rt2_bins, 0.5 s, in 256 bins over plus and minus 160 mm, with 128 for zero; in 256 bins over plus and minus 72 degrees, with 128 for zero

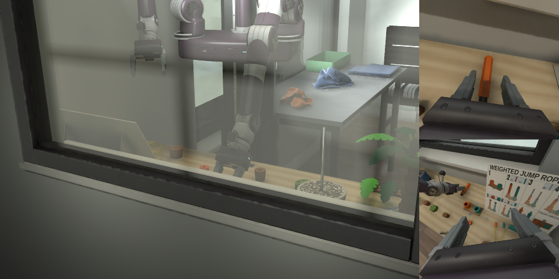R 331 -244 347, 69 26 -67, 34 -94 -1, 94. L 623 104 76, 69 -19 -70, -26 -97 0, 56. Base. Camera 2035 540 766, -89 -30 -34, -30 95 -3

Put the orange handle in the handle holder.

0 128 128 128 128 128 128 0 144 127 97 127 129 129 103 128 128 128
